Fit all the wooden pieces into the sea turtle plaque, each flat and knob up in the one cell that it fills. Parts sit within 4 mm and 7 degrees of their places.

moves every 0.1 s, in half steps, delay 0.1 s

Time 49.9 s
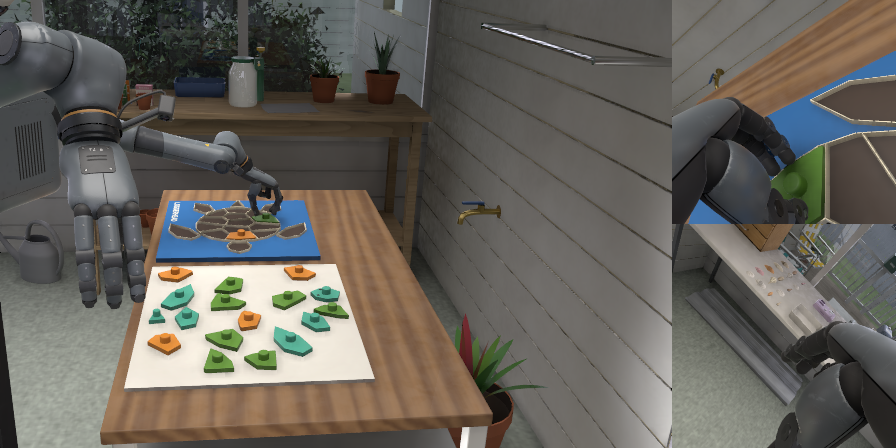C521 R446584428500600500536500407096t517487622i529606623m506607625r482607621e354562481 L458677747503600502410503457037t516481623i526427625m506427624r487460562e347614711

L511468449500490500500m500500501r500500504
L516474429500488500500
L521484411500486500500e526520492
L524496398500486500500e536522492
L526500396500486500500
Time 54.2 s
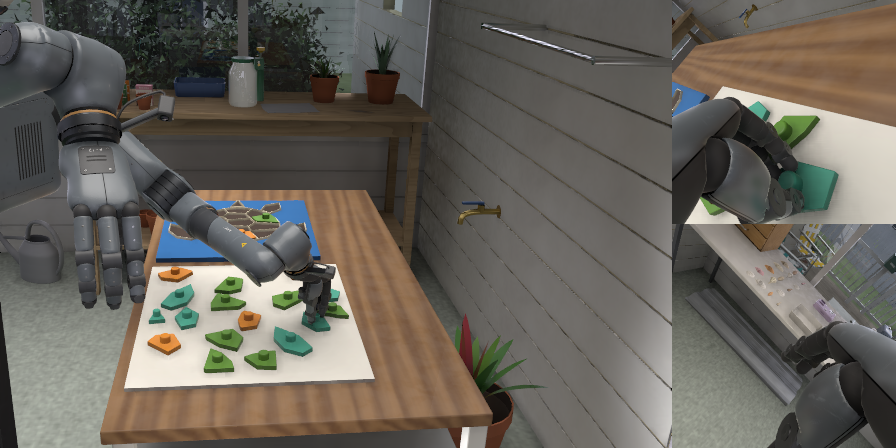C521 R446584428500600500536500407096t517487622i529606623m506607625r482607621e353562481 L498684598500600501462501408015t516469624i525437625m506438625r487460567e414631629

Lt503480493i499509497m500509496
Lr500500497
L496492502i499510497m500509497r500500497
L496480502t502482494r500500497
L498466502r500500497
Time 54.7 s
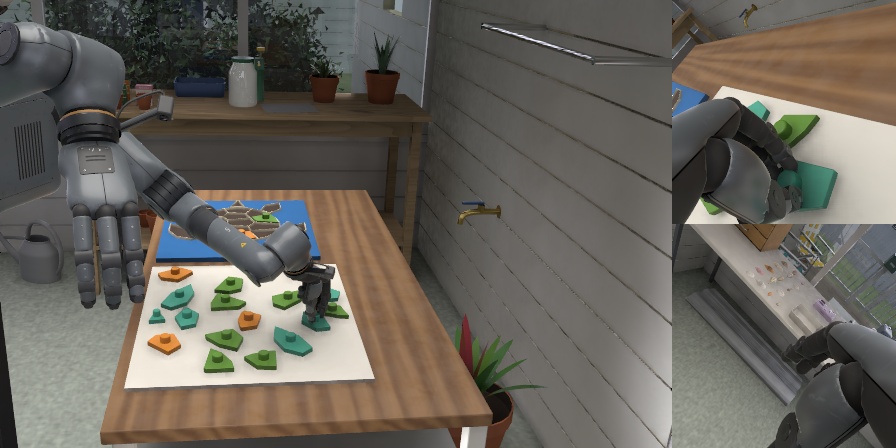C521 R446584428500600500536500407096t517487622i529606623m506607625r482607621e353562481 L498683598500600501462501408011t517466623i525438625m506439624r487460562e414631629

L498456502
L496444500r500499497e518478499
L496442500
L496462502
Lr500499499
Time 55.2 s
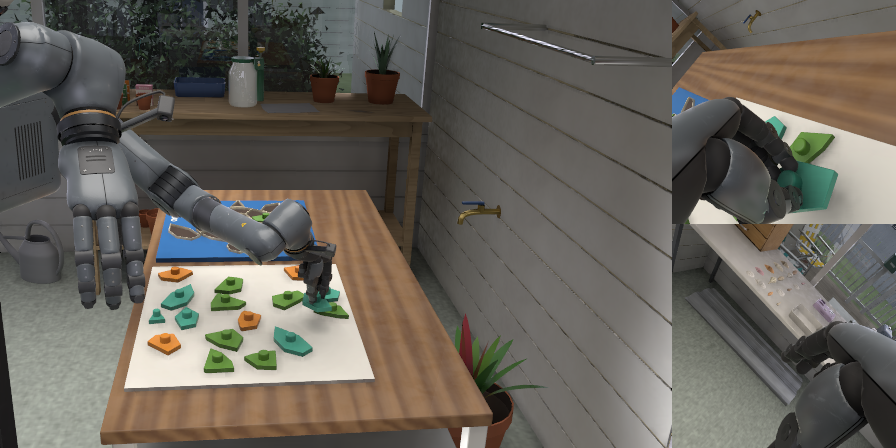C521 R446584428500600500536500407096t517487622i529606623m506607625r482607621e353562481 L498669598500600501462501408011t516466623i525438625m506439624r487459558e416629632

hold
L496500500
B500500501
B500500510
B500500527
R498502508 L498502506 B500500546
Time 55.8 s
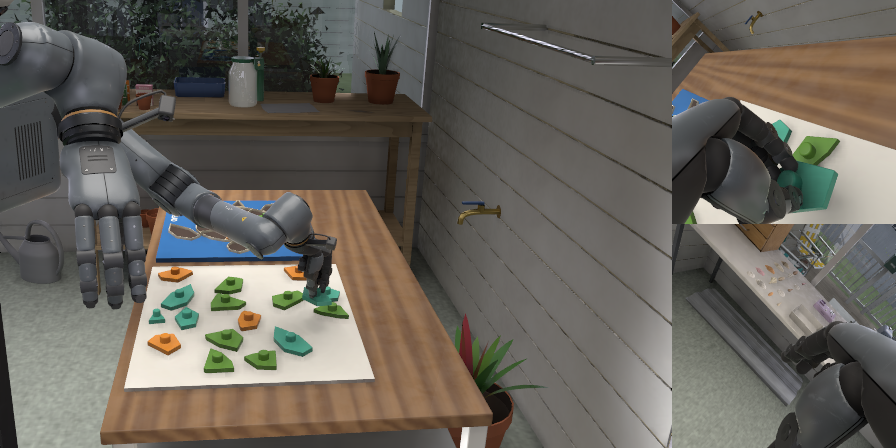C521 R448584429500600500537500407096t517487622i529606623m506607625r482607621e357562482 L498669600500600501463501407011t516466623i525438625m506440624r487458557e415629634

B500500559
L499504510 B500500564
R497498508 L496500506498500500500 B500500563
B500500555
L494498496 B500500542
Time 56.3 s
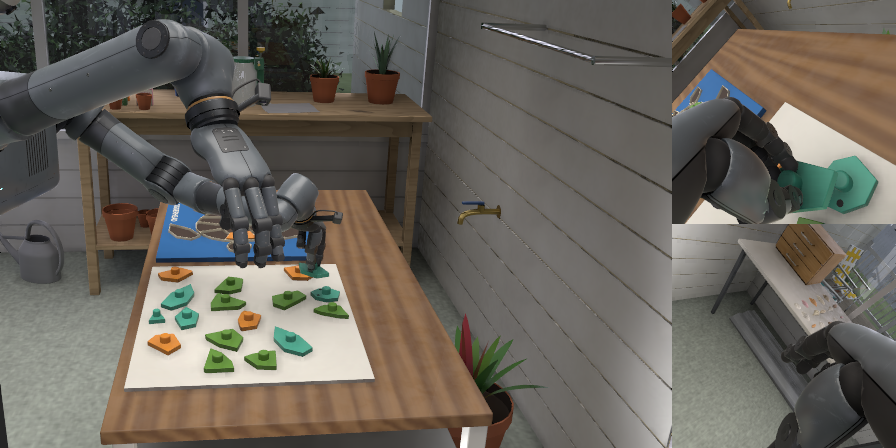C521 R483584464500600500557500418096t517487622i529606623m506607625r482607621e383562494 L494669641499600500485500401011t516466623i525438625m506439624r487458557e405629656

R492502495 B500500524
R492504495 L498500494
R490504493 L498498492
hold
hold
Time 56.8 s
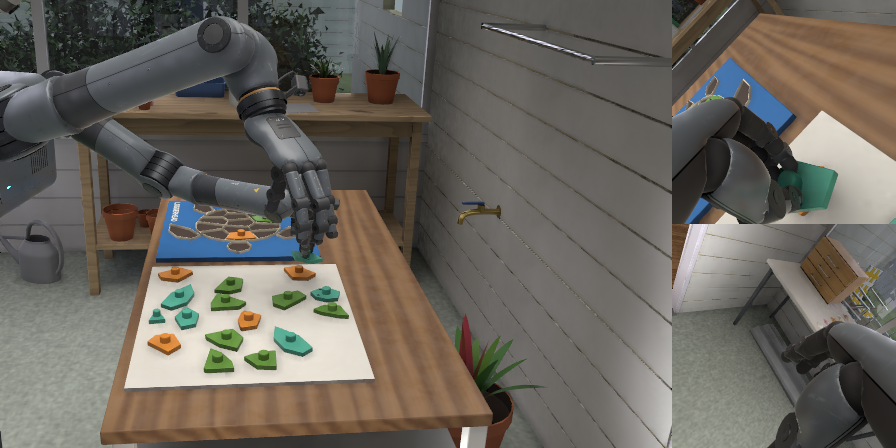C521 R491584473500600500562500421096t517487622i529606623m506607625r482607621e387562496 L491669651499600500491500400011t516466623i525438625m506439624r487458557e402629659

hold
R496500506
L496502502
hold
hold
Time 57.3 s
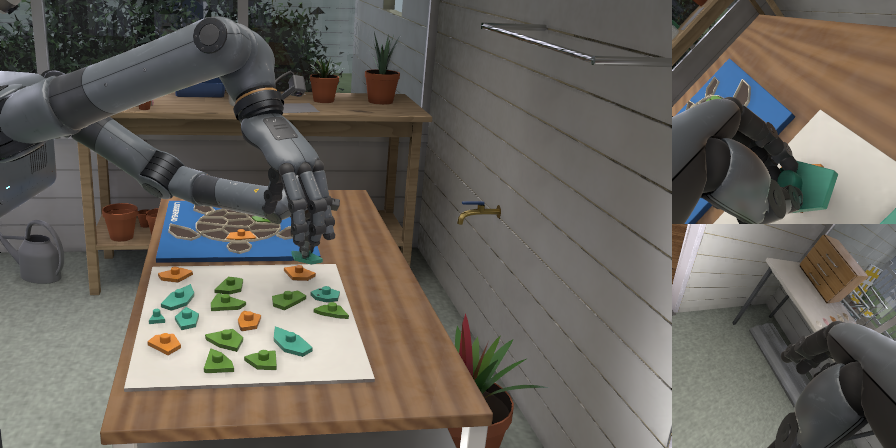C521 R491584473500600500562500421096t517487622i529606623m506607625r482607621e387562497 L491669651499600500491500400011t516466623i525438625m506439624r487458557e402629659

hold
L491500519500508500500
L486500539500518500500
L482502563500524500500
L477502582500528500500
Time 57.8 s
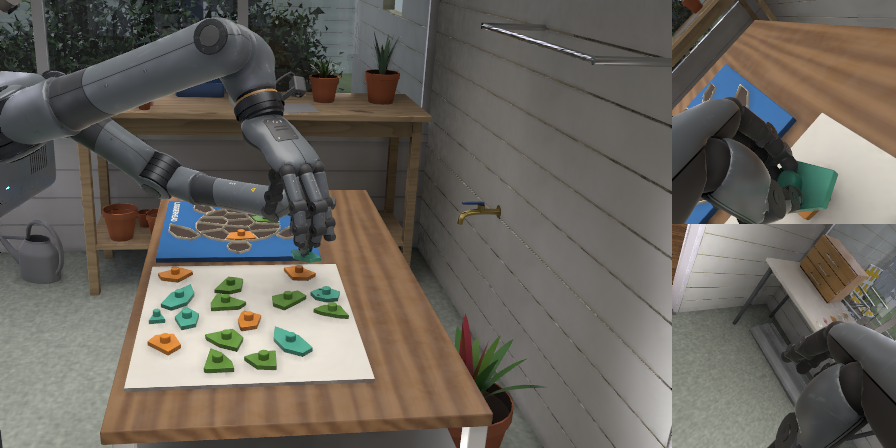C521 R491584473500600500562500421096t517487622i529606623m506607625r482607621e387562497 L489669656499600500482500402011t516466623i525438625m506440624r487458557e398632668

L474502596500528500500
L472502600500528498500
L472502602502528498500e451496583
L472502602502530500500
L472502604500530500500
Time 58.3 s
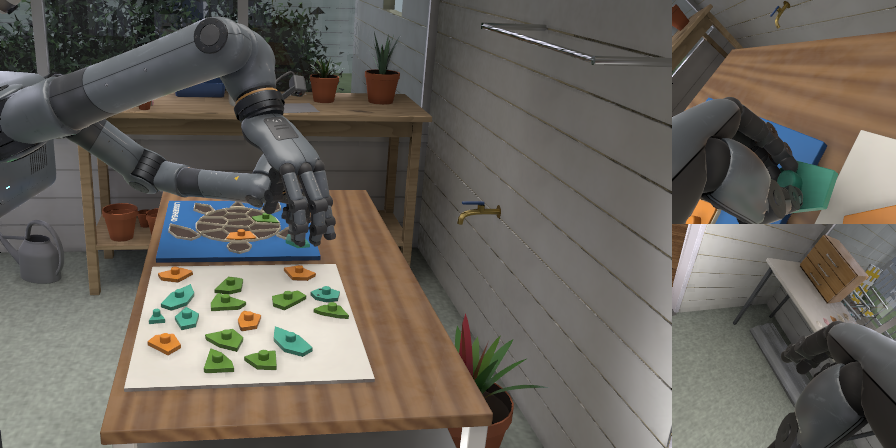C521 R491584473500600500562500421096t517487622i529606623m506607625r482607621e387562497 L483669683500600502456501410011t516466623i525438625m506440624r487458557e382634692

L472504602500528500500
L472502602500528500500
L472502602500528498500e449472555
L472502602502528498500t501483494i499510496r500499499
L472504602502528500500
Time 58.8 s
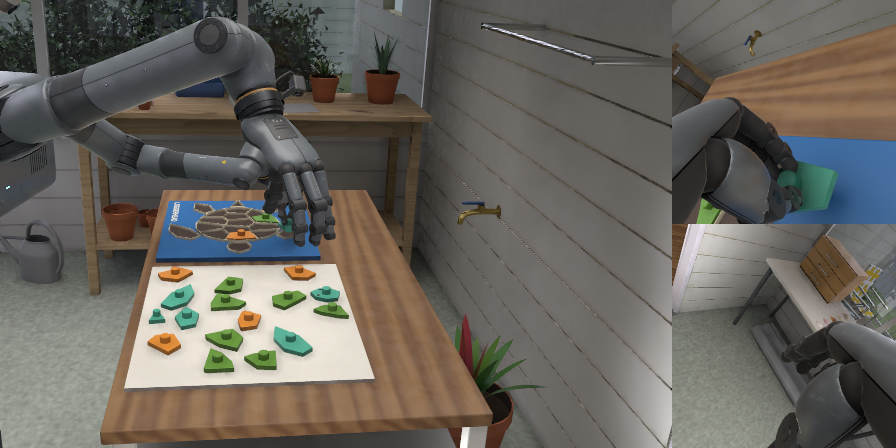C521 R491584473500600500562500421096t517487622i529606623m506607625r482607621e387562497 L475670711500600502433502426011t516466623i525438625m506439624r487458557e365627709

L472504602500530500500
L472504604500530498500
L472502602500528498500
L470502602500528498500
L472502602502530498500
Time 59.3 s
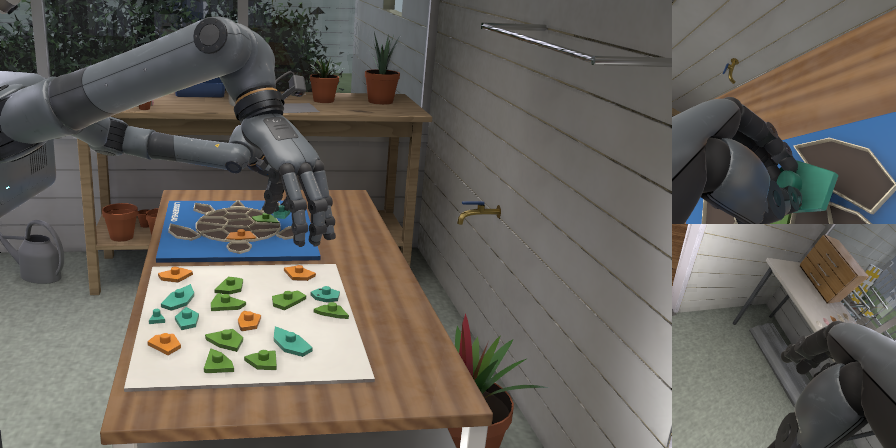C521 R491584473500600500562500421096t517487622i529606623m506607625r482607621e387562497 L468670739502600502415502447011t516467623i525439624m506439624r486457556e353619717

L472504602502530500500
L472506600500528500500
L472508596500528500500
L477512584500524500500
L482518565500518498500
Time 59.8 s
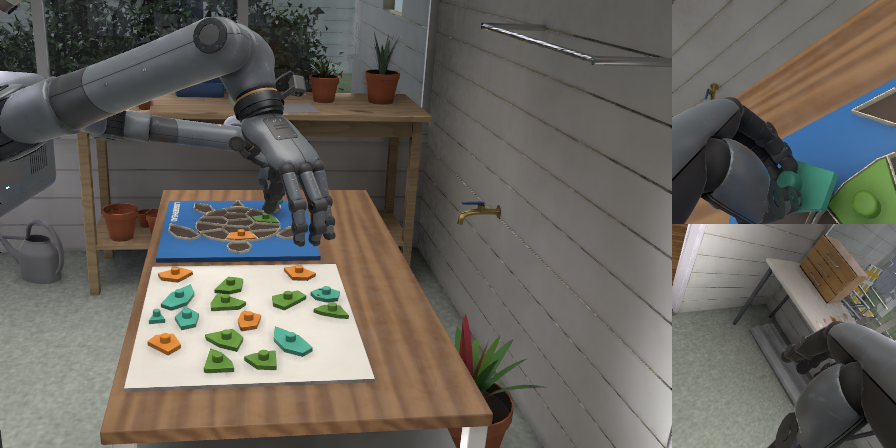C521 R491584473500600500562500421096t517487622i529606623m506607625r482607621e387562497 L462671764502600501405503469011t516467623i525439624m506439624r486457556e354612720

L486528539502510500500
L491532519502504500500
L494520506
L494506500
hold
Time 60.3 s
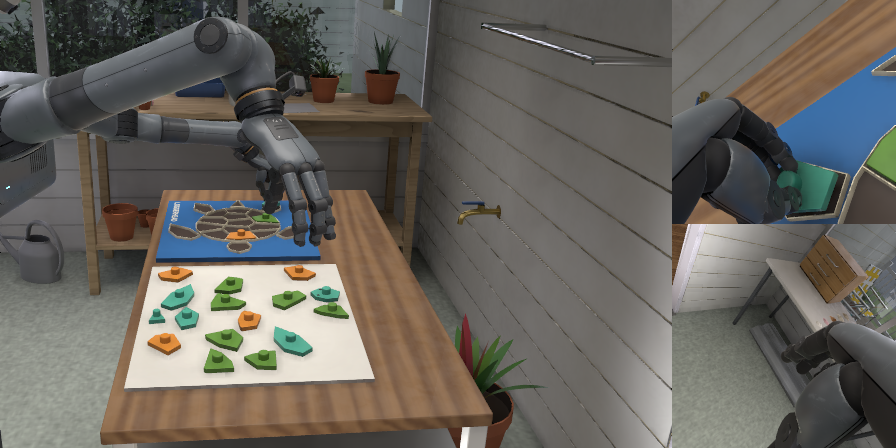C521 R491584473500600500562500421096t517487622i529606623m506607625r482607621e387562497 L459677775503600501403503478011t516467623i525439624m506439624r486457556e362614717

Lt503483494
hold
hold
L498500496
L498498494
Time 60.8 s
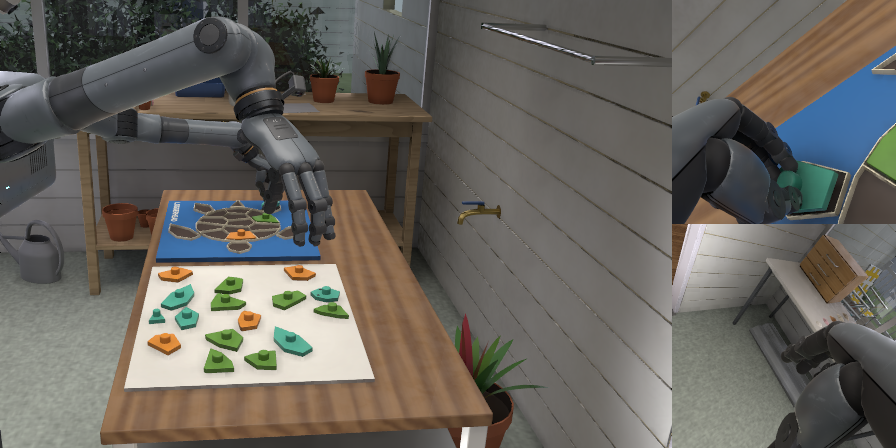C521 R491584473500600500562500421096t517487622i529606623m506607625r482607621e387562497 L459677775503600502403503478011t516467623i525439624m506440624r486457556e362614717

hold
hold
hold
L496506498
L496512498
L496514496500498500500
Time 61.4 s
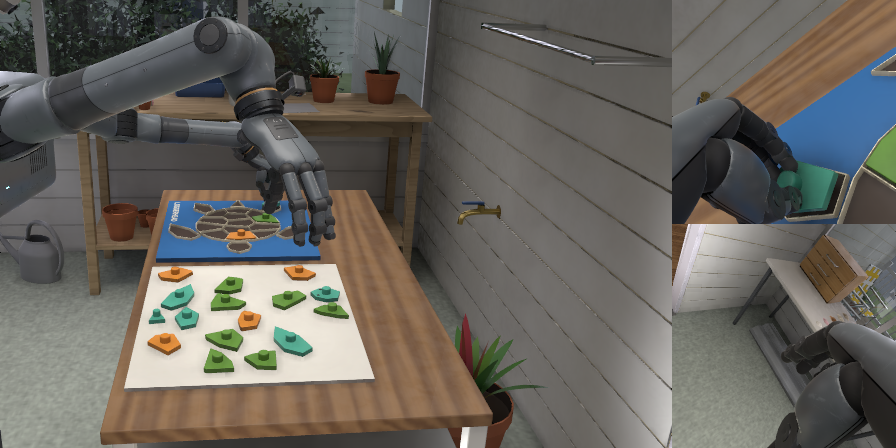C521 R491584473500600500562500421096t517487622i529606623m506607625r482607621e387562497 L459678775503600502403503478011t516467623i525439624m506440624r486457556e362614717

L496512496
L496510498
L496508498
hold
hold
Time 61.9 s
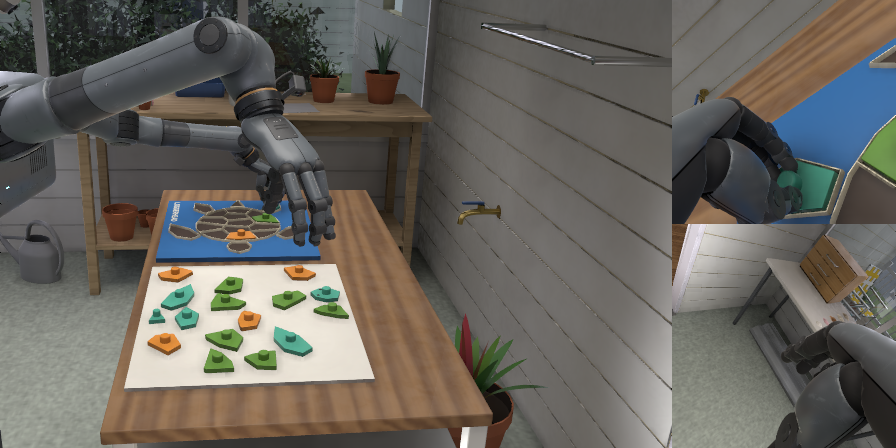C521 R491584473500600500562500421096t517487622i529606623m506607625r482607621e387562497 L459681775503600502403503477011t516467623i525438624m506440624r486457556e363615716

L496504498
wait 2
L496502498t502487496i499507498m500506497
Lt501496499i500503499m500502499
Lt500501500i500499500m500499500
Lt500501500i500499500m500499500
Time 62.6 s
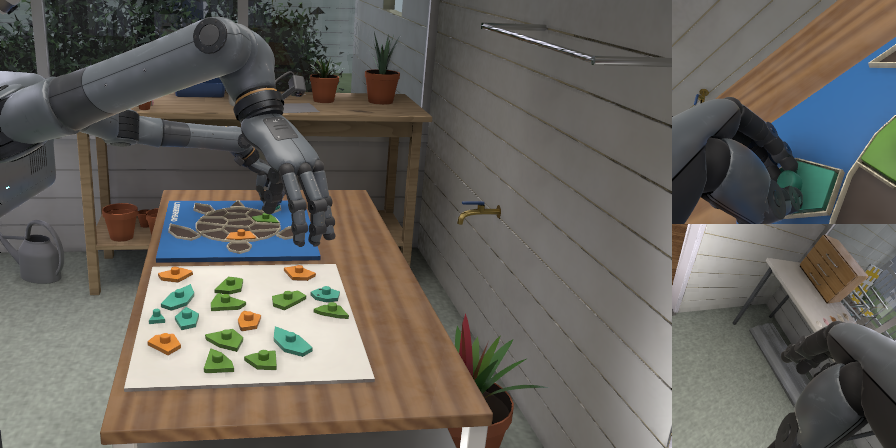C521 R491584473500600500562500421096t517487622i529606623m506607625r482607621e387562497 L459680775503600502403503477014t516468623i525437624m506438625r486457556e363615716

Lt500502500i500498500m500498500
L496498498t500502500i500498500m500498500
L496488498t500507500i501494500m500493500r500501502
L496472496t500512500i501490500m500489500r500501505
L499462486500506500500i501492500r500503506
L502462470500512500500r500502506
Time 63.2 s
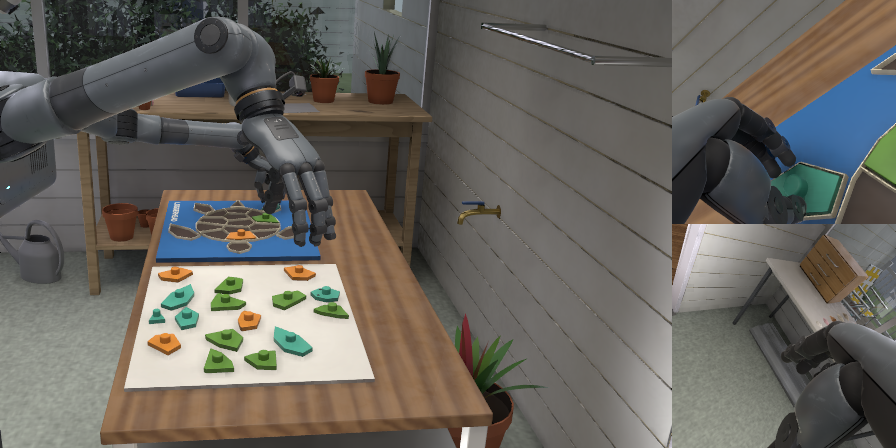C521 R491584473500600500562500421096t517487622i529606623m506607625r482607621e387562497 L460677774503600502403503477032t516477623i526428624m506429625r487458560e362614717

L509466449500516500500t501502500r500501505e494486506
L516474431500520500500r500500504e496490504
L521484415500522500500e502500500
L524494404498522500500e508508496
L526498400498522500500
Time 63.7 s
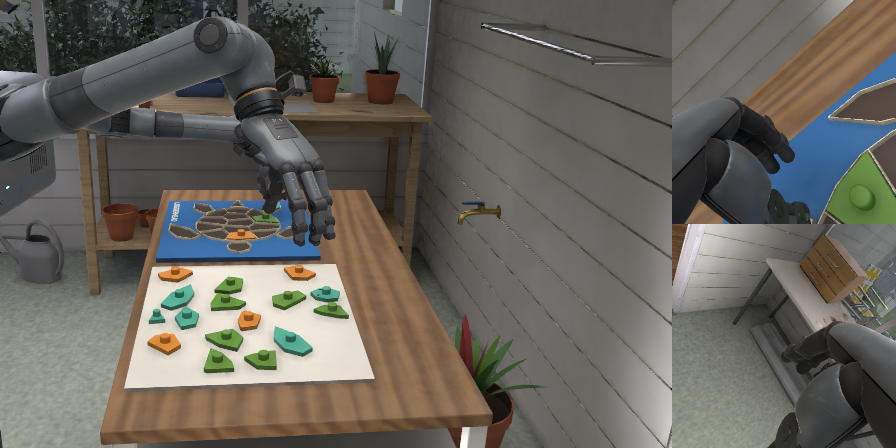C521 R491584473500600500562500421096t517487622i529606623m506607625r482607621e387562497 L466670754503600501400503497039t517481623i526426624m506426625r487460566e357611720

L526500398498524500500
L526500398500524500500
L526500400500522500500
L526498400498522500500
L526498398498524500500
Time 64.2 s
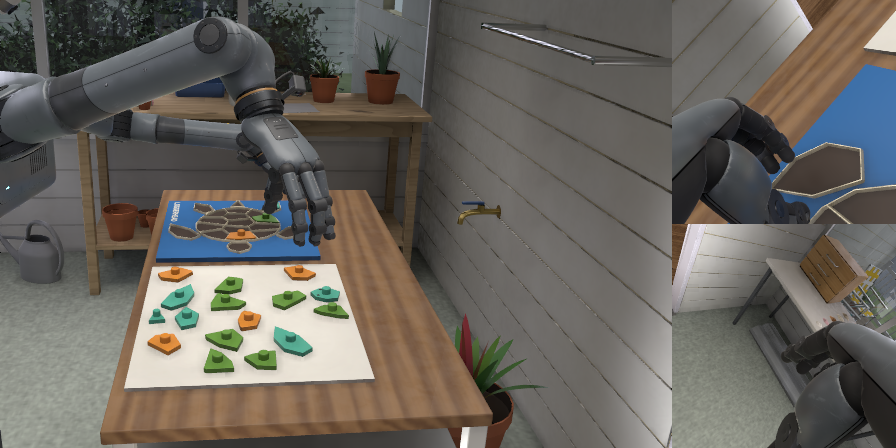C521 R491584473500600500562500421096t517487622i529606623m506607625r482607621e387562497 L474670727502600500402502519039t517481623i526426624m506426625r487460566e360614718

L526498398500524500500
L526500400500522500500
L526500400500522500500
L526500400500524500500
L526498400500524500500
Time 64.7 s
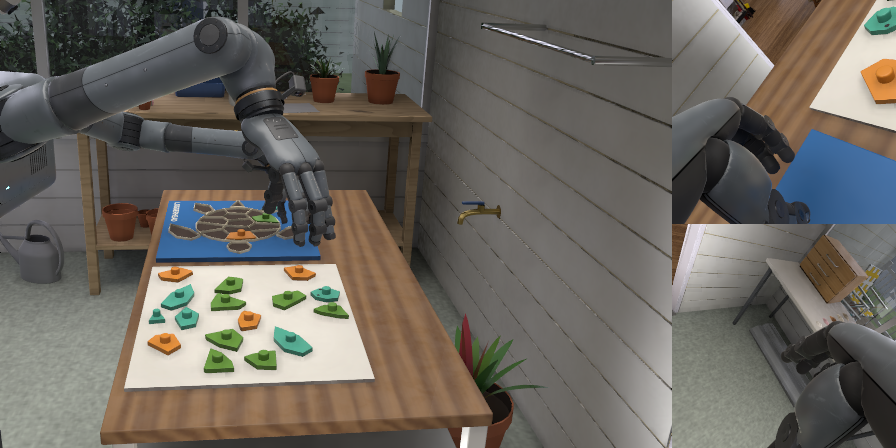C521 R491584473500600500562500421096t517487622i529606623m506607625r482607621e387562497 L483670700501600501408501540039t517481623i526426624m506426625r487460566e369618712

L526500400500522500500
L526500400500522500500
L526500400498522500500
L526498400498524500500
L526500400500524500500
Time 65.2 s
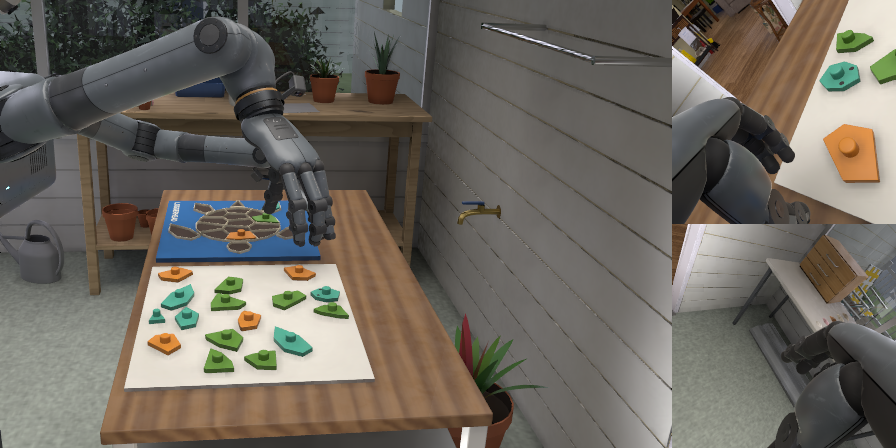C521 R491584473500600500562500421096t517487622i529606623m506607625r482607621e387562497 L491670672500600500419500559039t517481623i526426624m506426625r487460566e383621703

L526500400500522498500
L526502400500522498500
L526512400500522500500
L526524402500522500500
L523530412500520500500
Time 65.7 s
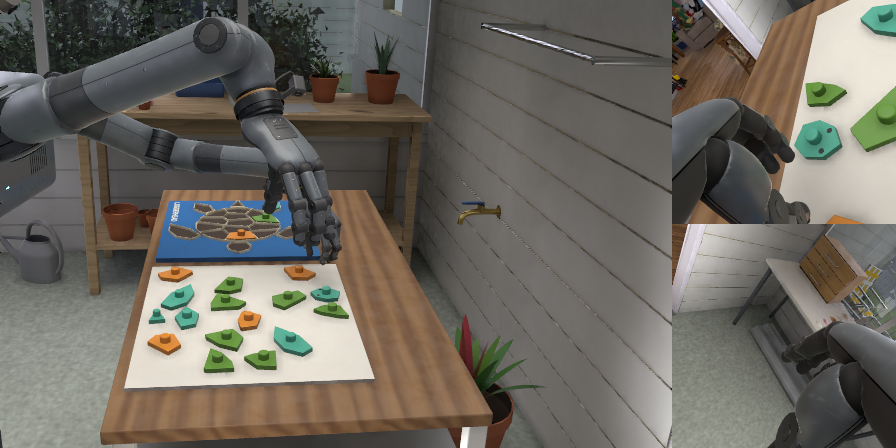C521 R491584473500600500562500421096t517487622i529606623m506607625r482607621e387562497 L500673645500600500434500575039t517481623i526426624m506426625r487460566e397622686

L518528427500514500500
L509524447500508498500
L504518466500506498500
L501510484
hold
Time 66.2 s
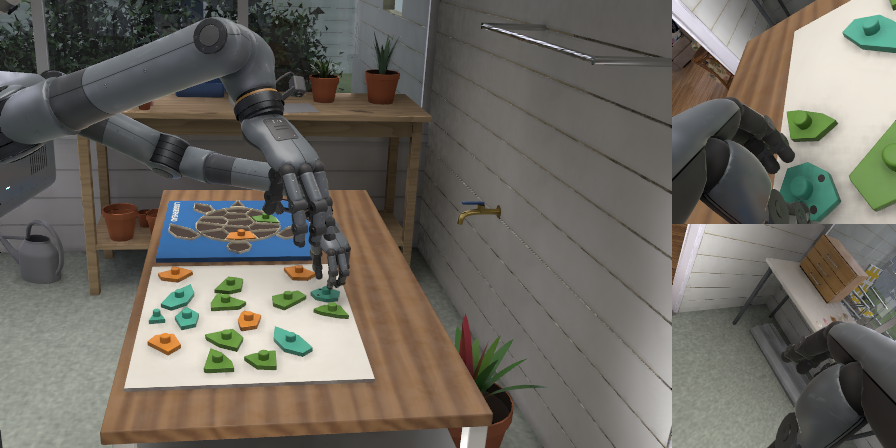C521 R491584473500600500562500421096t517487622i529606623m506607625r482607621e387562497 L504679632500600500440500580039t517481623i526426624m506426625r487460566e404621674

hold
hold
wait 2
L494500502
hold
hold
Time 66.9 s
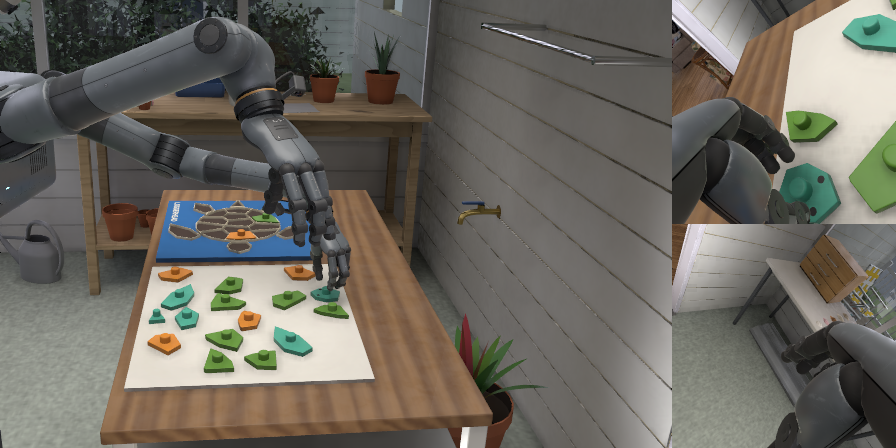C521 R491584473500600500562500421096t517487622i529606623m506607625r482607621e387562497 L504679632500600500440500580039t517481623i526426624m506426625r487460566e403622675

hold
L494512500t500495500i500505500m500506500
L494526500t500489500i499510500m500511500
L494526500t500489500i499511500m500512500
L494514498t500490500i499511500m500511500
L494506498t500492500i500505500m500505500
